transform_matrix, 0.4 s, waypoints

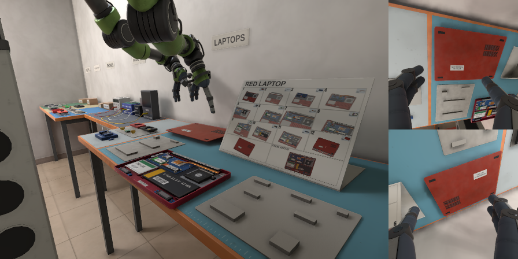R 553 82 977, 28 23 -93, 15 95 28, 126, tips 0 -74 145, 12 73 146, -12 73 146. L 628 310 988, 0 -21 -98, 1 -98 21, 109, tips 0 64 145, 12 -63 146, -12 -62 147. Base. Camera -71 -600 1089, 62 75 -24, 76 -65 -5
right matrix: -0.947 0.152 0.282 0.553 0.222 0.947 0.233 0.082 -0.232 0.284 -0.930 0.977; gripper: 0.126; thumb: 0.000 -0.074 0.145; index: 0.012 0.073 0.146; middle: -0.012 0.073 0.146
left matrix: 1.000 0.010 0.000 0.628 0.009 -0.978 -0.208 0.310 -0.003 0.208 -0.978 0.988; gripper: 0.109; thumb: 0.000 0.064 0.145; index: 0.012 -0.063 0.146; middle: -0.012 -0.062 0.147
base: 0.000 0.000 0.000

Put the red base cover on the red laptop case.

right matrix: -0.951 -0.080 0.299 0.623 -0.012 0.975 0.223 0.088 -0.309 0.209 -0.928 0.990; thumb: 0.000 -0.074 0.146; index: 0.012 0.073 0.147; middle: -0.012 0.073 0.147
left matrix: 1.000 0.010 -0.001 0.628 0.009 -0.978 -0.208 0.310 -0.003 0.208 -0.978 0.987; thumb: 0.000 0.064 0.146; index: 0.012 -0.063 0.147; middle: -0.012 -0.063 0.147
